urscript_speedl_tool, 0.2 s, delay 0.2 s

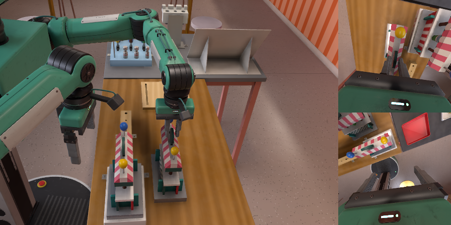R -172 533 523, 0 100 0, -8 0 -100, 110. L 54 660 702, 0 100 -1, -100 0 -9, 21. Base. Camera 890, 4 63 77, 100 -7 0

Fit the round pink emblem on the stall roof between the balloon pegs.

speedl(in_tool([0.000, 0.002, 0.001, 0.00, 0.00, 0.00]), a=5) # right
rq_move(0) # right
speedl(in_tool([-0.110, 0.024, -0.127, 0.00, 0.00, 0.00]), a=5) # left
rq_move(206) # left
set_base([0.000, 0.000, 0.00])
